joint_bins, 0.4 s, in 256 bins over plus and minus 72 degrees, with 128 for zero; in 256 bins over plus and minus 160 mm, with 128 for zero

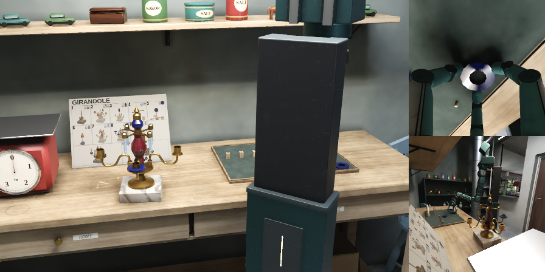R joints -25 2 106 14 -70 160, 410 181 29, 0 0 -100, -71 -71 0, 54, tips 0 -35 153, 31 18 153, -32 18 153. Torso joints 775. Base. Camera -1200 -399 761, 79 51 -34, 53 -85 -1

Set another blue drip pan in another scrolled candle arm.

128 128 128 128 128 128 61 128 135 125 120 123 124 136 124 125 128 128 128 128
